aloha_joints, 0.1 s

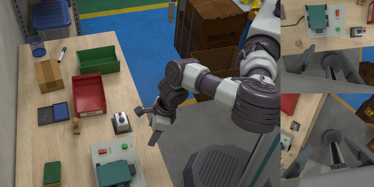R joints 136 3 -101 88 -84 46 173, 446 15 428, 0 0 -100, 0 -100 0, 104. L joints 31 116 -33 134 -67 4 149, 302 497 244, 23 10 -97, 43 -90 1, 72. Torso joints 752. Camera 34 1050 1066, 35 -61 -71, -87 -49 0
[0.540, 2.016, -0.572, 2.332, -1.167, 0.071, 2.607, 0.69, 2.371, 0.047, -1.771, 1.529, -1.461, 0.804, 3.015, 1.00, 0.752]

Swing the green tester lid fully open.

[0.554, 1.942, -0.780, 2.321, -1.071, -0.215, 2.695, 0.69, 2.371, 0.047, -1.772, 1.529, -1.461, 0.804, 3.014, 1.00, 0.752]
